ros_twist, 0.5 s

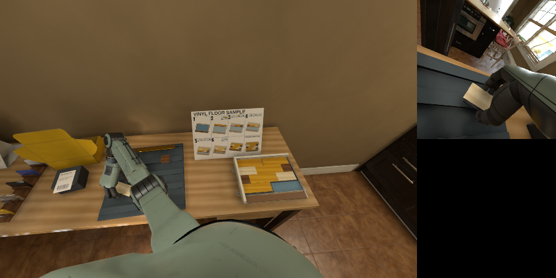R 246 569 918, 0 0 -100, -99 -12 0, 52, tips 19 19 149, 31 90 150, 8 90 149, -13 50 68. Base. Head 23 49. Camera 102 31 1683, 61 26 -75, 39 -92 0

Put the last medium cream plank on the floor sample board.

twist: {linear: {x: 0.051, y: -0.046, z: 0.034}, angular: {x: 0.00, y: 0.01, z: -0.66}}
gripper: {position: 0.037}
thumb: {thumb_x: 0.000, thumb_y: 0.000, thumb_z: 0.000}
index: {index_x: 0.000, index_y: 0.000, index_z: 0.000}
middle: {middle_x: 0.000, middle_y: 0.000, middle_z: 0.000}
ring: {ring_x: 0.000, ring_y: 0.000, ring_z: 0.000}
cmd_vel: {linear: {x: 0.000, y: 0.000}, angular: {z: 0.000}}
head: {pan: 0.00, tilt: 0.00}
